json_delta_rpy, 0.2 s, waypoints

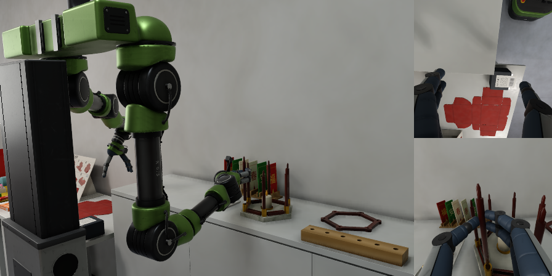R 615 -66 168, 99 17 -1, 17 -99 -1, 6, tips 0 -13 145, 12 10 146, -12 10 146. L 529 683 85, 0 0 -100, -100 0 0, 126, tips 0 75 145, 12 -74 147, -12 -74 147. Base. Camera -490 -996 509, 70 70 -14, 71 -71 -3

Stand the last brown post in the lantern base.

{"right": {"position": {"x": 0.0, "y": -0.6, "z": -16.5}, "rotation": {"roll": 0.2, "pitch": -0.6, "yaw": 0.2}, "grip": 0.00, "thumb": {"thumb_x": 0.0, "thumb_y": 15.3, "thumb_z": -6.9}, "index": {"index_x": 0.0, "index_y": -13.6, "index_z": -6.5}, "middle": {"middle_x": 0.0, "middle_y": -13.0, "middle_z": -5.7}}, "left": {"position": {"x": 0.5, "y": 0.3, "z": -0.1}, "rotation": {"roll": 0.1, "pitch": -0.1, "yaw": 0.0}}}
